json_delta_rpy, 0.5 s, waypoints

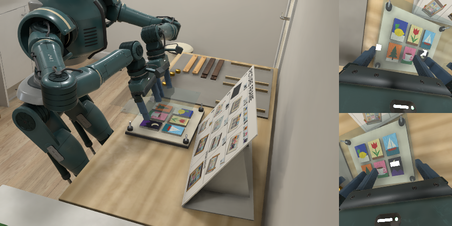R 397 -185 900, 36 7 -93, -10 -99 -11, 103. L 407 -33 897, 34 -15 -93, -6 -99 14, 102. Base. Camera 637 -1220 1504, -15 85 -51, 97 21 7

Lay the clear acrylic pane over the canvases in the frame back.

{"right": {"position": {"x": 6.2, "y": 8.1, "z": -5.9}, "rotation": {"roll": 1.4, "pitch": -0.4, "yaw": 0.7}, "grip": 0.91}, "left": {"position": {"x": 3.0, "y": -8.7, "z": -9.9}, "rotation": {"roll": -0.3, "pitch": 0.0, "yaw": -1.1}, "grip": 0.91}, "base": {"forward": 0.0, "left": 0.4, "turn_left": 0.0}}
